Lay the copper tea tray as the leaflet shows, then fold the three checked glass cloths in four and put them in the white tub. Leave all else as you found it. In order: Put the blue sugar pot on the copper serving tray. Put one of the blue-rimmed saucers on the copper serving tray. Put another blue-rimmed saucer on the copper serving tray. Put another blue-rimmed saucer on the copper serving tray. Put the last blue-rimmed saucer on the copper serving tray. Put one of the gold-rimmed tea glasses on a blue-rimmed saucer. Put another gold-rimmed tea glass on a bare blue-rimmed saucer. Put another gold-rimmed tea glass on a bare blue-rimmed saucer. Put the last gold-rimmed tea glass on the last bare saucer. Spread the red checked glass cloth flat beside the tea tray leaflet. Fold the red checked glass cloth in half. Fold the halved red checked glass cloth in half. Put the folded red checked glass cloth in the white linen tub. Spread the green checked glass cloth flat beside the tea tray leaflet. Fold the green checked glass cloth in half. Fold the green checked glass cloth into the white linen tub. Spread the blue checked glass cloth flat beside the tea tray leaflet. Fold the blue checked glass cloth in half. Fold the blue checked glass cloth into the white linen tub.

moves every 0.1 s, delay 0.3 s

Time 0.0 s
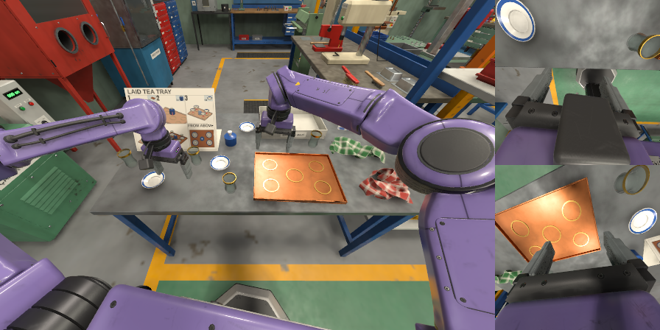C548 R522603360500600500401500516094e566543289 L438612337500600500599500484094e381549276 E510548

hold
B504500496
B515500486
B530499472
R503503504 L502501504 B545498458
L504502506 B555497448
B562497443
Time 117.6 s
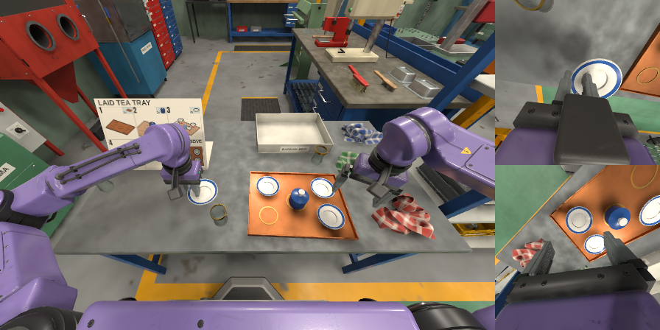C550 R574606308500600500411500545094e632562248 L455619318500600500600500500025e384581282 E500550

L571503493e559498534
L569504493e562496530
L566508493e560501524
L561513493e554506518
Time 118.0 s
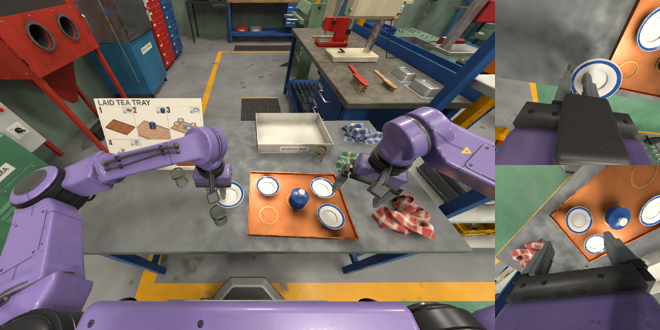C550 R574606308500600500411500545094e632562248 L479620315499600500600501501025e399580296 E500550

L552519494e548510513
L542527494e539516508
L529532495e527521504
L519532497e515525500
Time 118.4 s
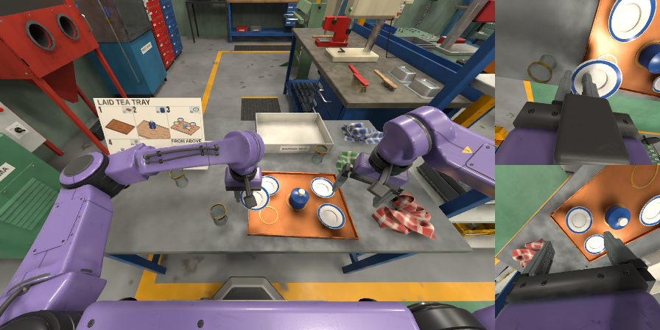C550 R574606308500600500411500545094e632562248 L499622314499600500600501501025e417579304 E500550

L510533499
L504531500
L501526500
L500519500
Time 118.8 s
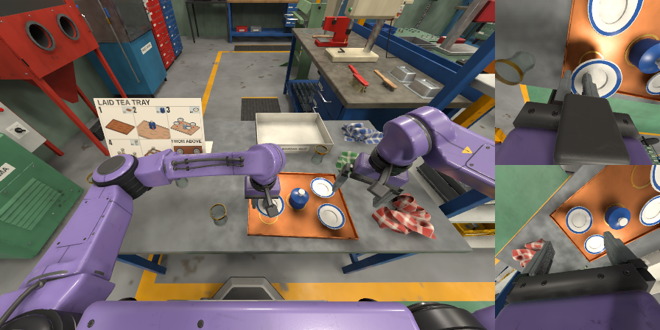C550 R574605308500600500411500545094e632562248 L510630312499600500600501501025e427584306 E500550

hold
L500505500
hold
hold
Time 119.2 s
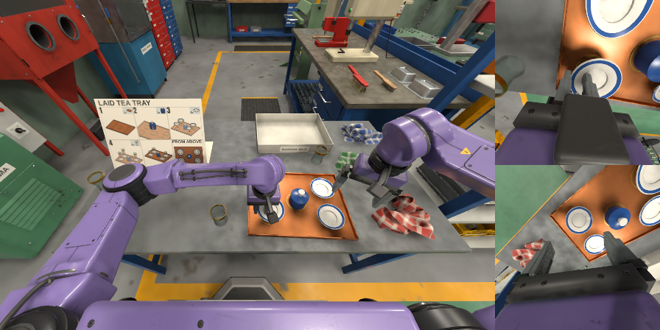C550 R574606308500600500411500545094e632562248 L511639312500600500600500501025e428590306 E500550

L500500500500499500500
hold
hold
hold
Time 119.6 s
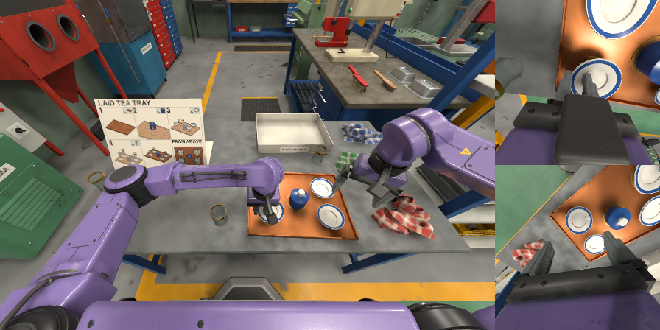C550 R574606308500600500411500545094e632562248 L511640312500600500600500501025e427591305 E500550

L499503500
L499506500e500506499
L498511500e499510498
L498514500e498513497
L498515500
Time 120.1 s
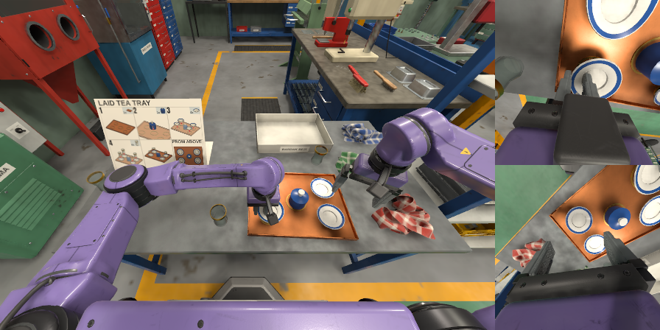C550 R574606308500600500411500545094e632562248 L511640312500600500600500502025e427591305 E500550

L499514500
L499512500
L500510500
L500507500
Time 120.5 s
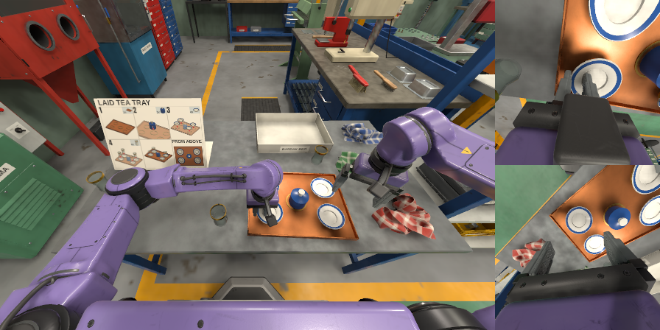C550 R574606308500600500411500545094e632562248 L510644312500600500600500502025e427594305 E500550

L500506500
hold
hold
hold
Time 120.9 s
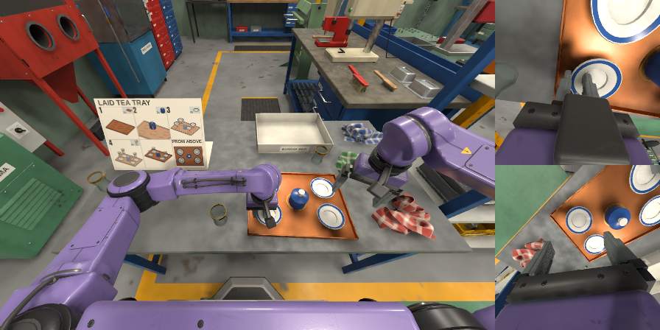C550 R574606308500600500411500545094e632562248 L510647312500600500600500502025e427595304 E500550

L499501500500500501514
hold
hold
L500500500
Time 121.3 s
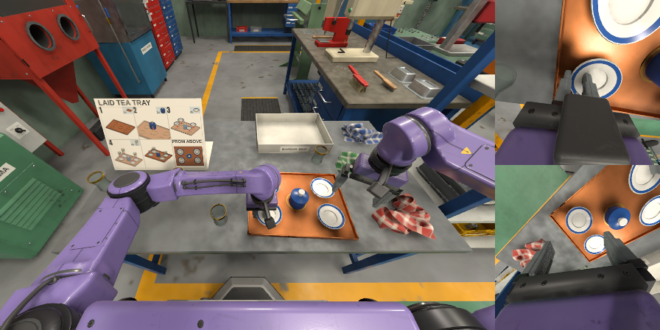C550 R574606308500600500411500545094e632562248 L510648312501600500600499502025e427596304 E500550

hold
hold
R500501505 L500495500
R501502510500501500497 L500488500e499495501
R502505521 L500475499e499487503
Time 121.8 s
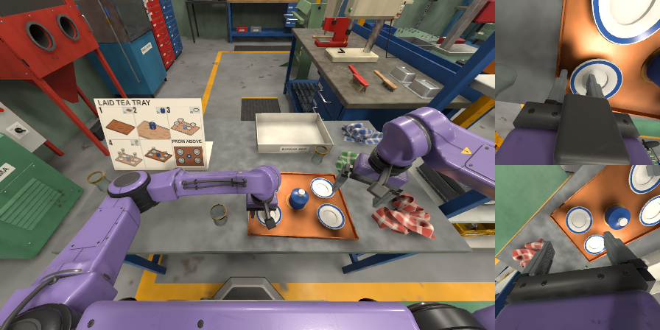C550 R574606308500600500411500545094e632562248 L510648312500600500600500502039e427596304 E500550

R502507530500502500497 L499464500500500499506e499481504
R503509538500502500500e489482524 L497456501e498472505
R503510543500502500500 L493452504500500500515e495467505
R503511546500502500500 L483455508e485469502
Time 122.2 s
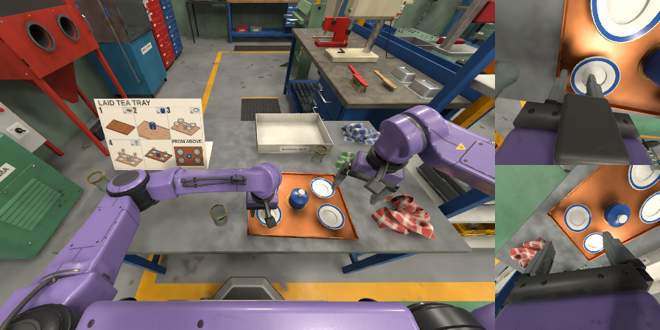C550 R575607312500600500411500546090e631560250 L510644312500600500600500502039e427595305 E500550

R503511548501503500497 L472460514500500500506e475474498
R503511548 L458468521e465483493
R503511548501503500500 L448475526500501500505e455489488
R503511548501503500500 L441482529e452495484
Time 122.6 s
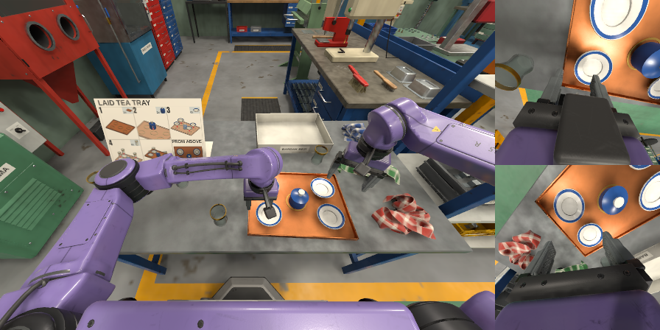C550 R576609324500600499412501548087e627554257 L508631313500600500600500503060e425586306 E500550

R504511548501503500496 L437488530500501501504e452499481
R504512548 L435494530e453502478
R504512548501502500500 L434497530500500501505e455503476
R504511548501503500500 L434499530e458503475
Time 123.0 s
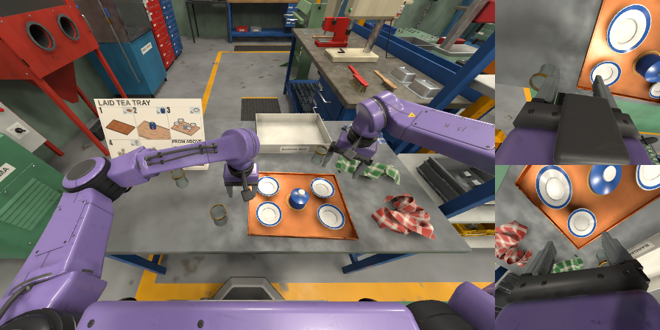C550 R577613338500600499414501550083e622550267 L493623321501600500600499502069e414582303 E500550

R504511549501503500497 L433500530500500500505e460505473
R504511548501503500500 L433500530e465504474
R504511548 L433500530500501500504e470506475
R503511544501502500500 L434500529e473504476
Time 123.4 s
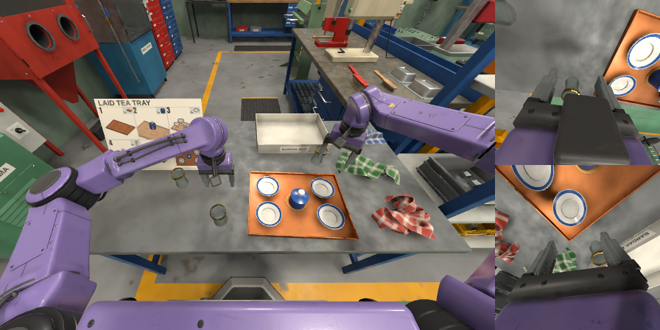C550 R578616353500600499415500553080e615549277 L473622329500600500600500501079e400583296 E500550

R504511540 L435500529e478503479
R504511534 L439502525e481502481
R504510528501501500500 L445503522500500501500e485502484
R503509523 L454505516e488504486
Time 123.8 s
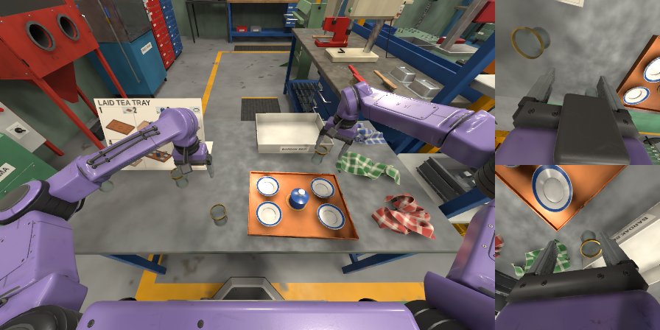C550 R579620367500600500416500555080e607551287 L454622338501600500600499501083e390584288 E500550

R503508519 L462506511e490504488
R503507515 L472506507
R502505511500500500500 L481505504
L489503502
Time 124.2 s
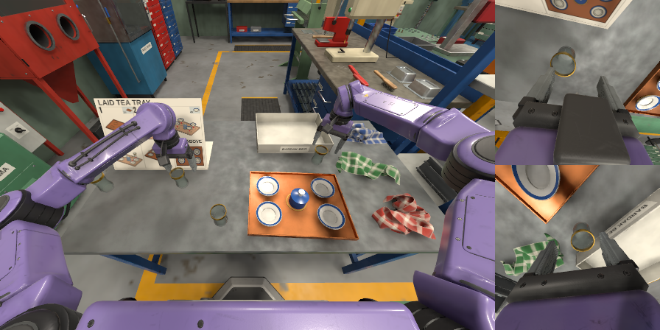C550 R580623375500600500417500556080e600555294 L438623345501600500600499500083e384585283 E500550

hold
hold
hold
hold
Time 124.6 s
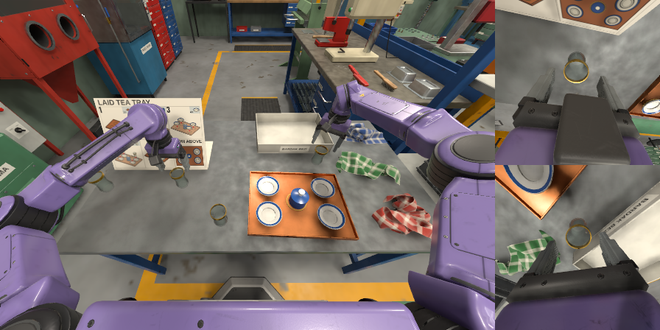C550 R580624378500600500417500556080e596557297 L431624346500600500600500500083e382586280 E500550

R500505500500500500497 L500504500500500500497
R500510500500500500495 L500509500
R501518501 L500517500
R501523501 L499524500500500500497
R501527502 L499528501e500514496
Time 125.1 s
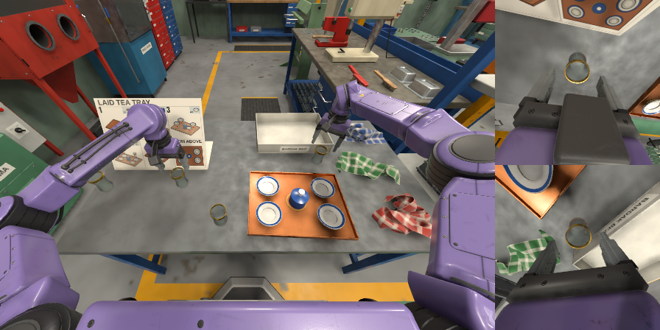C550 R580624379500600500417500556077e596558297 L431624346500600500600500501080e382586280 E500550

R501529502 L499529501e501515497
R501526502 L499526501
R500522501500500500497 L499521500
L499513500
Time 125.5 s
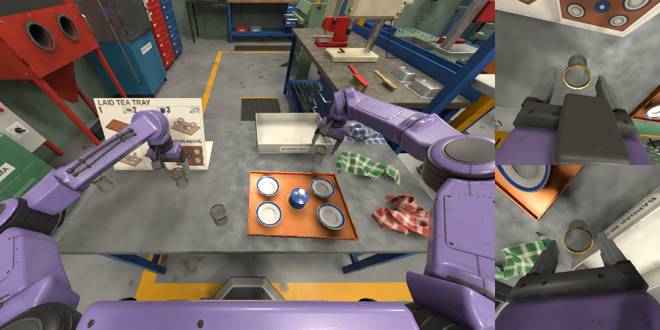C550 R580630379500600500417500556075e596560298 L431630346500600500600500501077e382588279 E500550

R500507500 L500507500500500500497
L500503500500500500497
hold
hold
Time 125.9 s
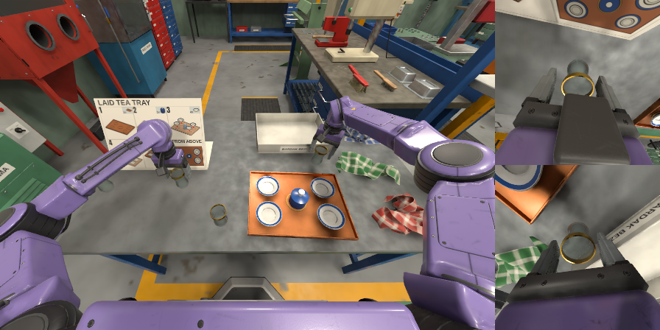C550 R580637379500600500417500556072e595564299 L431637346500600500600500501077e382591278 E500550

hold
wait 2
R500500500500500500497 L500499500500500500497
hold
R500500500500500500497 L500499500500500500497
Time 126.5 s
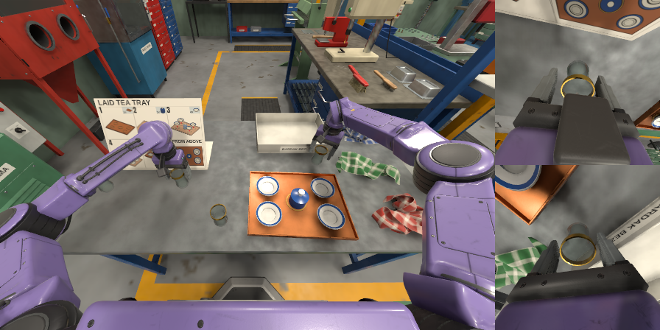C550 R580638379500600500417500556072e595564299 L431638346500600500600500501074e382592278 E500550

L500500500
R500500499500500500497 L500500500500500500497
hold
R500499500500500500497 L500500500500500500497
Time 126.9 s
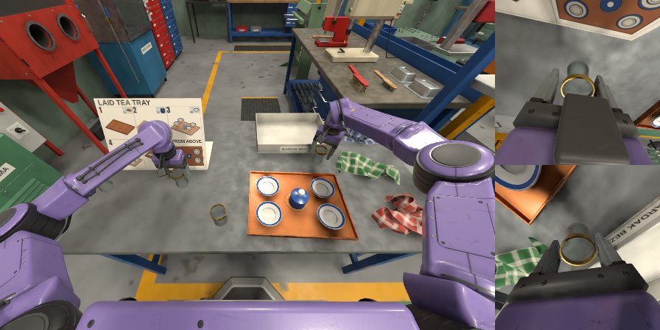C550 R581638379500600500417500556066e595564299 L431638346500600500600500501068e382592278 E500550

R500499500
R500499500500500500497 L500500500500500500497
R500500500
R500500500500500500497 L500500499500500500497
